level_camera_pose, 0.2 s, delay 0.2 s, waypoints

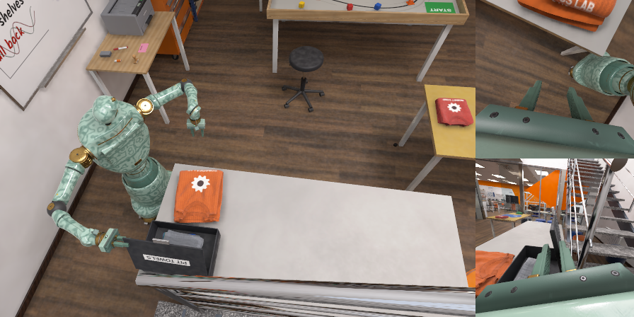R -669 1433 443, 99 0 -14, -13 -34 -93, 18. L -404 1590 1195, -6 99 -15, -100 -6 3, 51. Base. Camera 1766, -8 85 53, 100 9 0
R333858361599500486487466407018 L399898549494599485400494503051 B500500500

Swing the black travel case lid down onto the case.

R334861369599500486488453413019 L399897549494599485400494503051
